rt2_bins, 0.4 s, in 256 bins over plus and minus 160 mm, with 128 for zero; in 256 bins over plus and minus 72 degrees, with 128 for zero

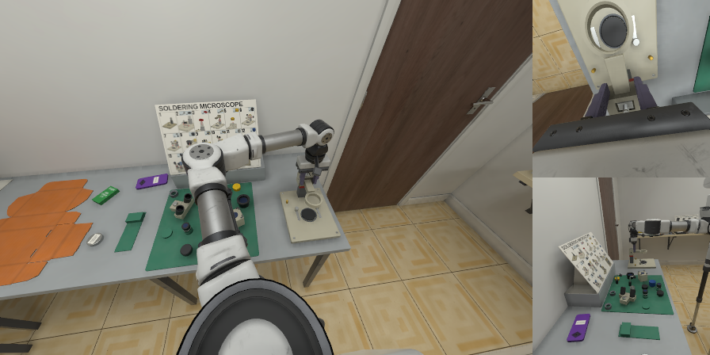R 716 -244 145, 0 0 -100, -1 100 0, 44. Base. Camera 251 -11 671, 69 -9 -72, -13 -99 0

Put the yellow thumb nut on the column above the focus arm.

0 140 157 163 128 128 129 154 128 128 128
